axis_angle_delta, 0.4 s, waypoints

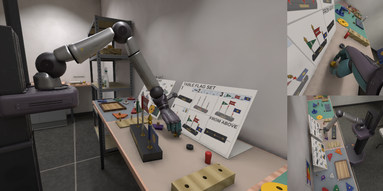R 558 -297 21, 18 -3 -98, -18 -98 0, 16, tips 15 25 124, 15 68 125, 6 43 74, -10 41 66, -21 39 59. Base. Camera 25 -757 353, 57 80 -19, 81 -58 0

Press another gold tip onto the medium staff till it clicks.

position: 0.0 0.0 -0.2; rotation: 0.32 0.94 0.10 0.4; gripper: 0.7; thumb: 0.0 0.6 0.0; index: 0.0 -0.8 0.0; middle: 0.0 0.0 0.0; ring: 0.0 0.0 -0.1; little: 0.0 0.0 0.0
base: 0.0 0.0 0.0
